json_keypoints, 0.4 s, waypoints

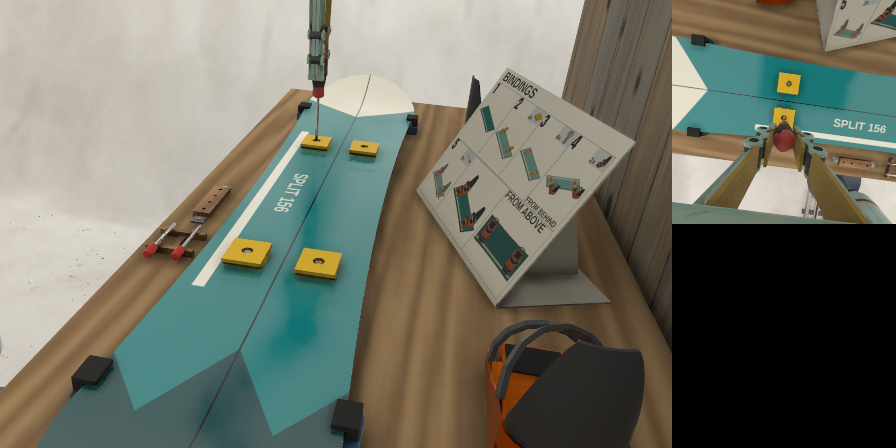R 543 -626 179, -1 -1 -100, -100 3 1, 32. Base. Camera -764 -834 483, 88 10 -46, 14 -99 7
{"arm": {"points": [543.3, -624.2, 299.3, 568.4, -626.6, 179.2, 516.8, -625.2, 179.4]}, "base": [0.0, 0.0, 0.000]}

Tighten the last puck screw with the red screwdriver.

{"arm": {"points": [547.3, -625.4, 296.2, 563.0, -640.9, 176.3, 529.7, -613.4, 176.2]}, "base": [0.1, 0.6, 0.000]}
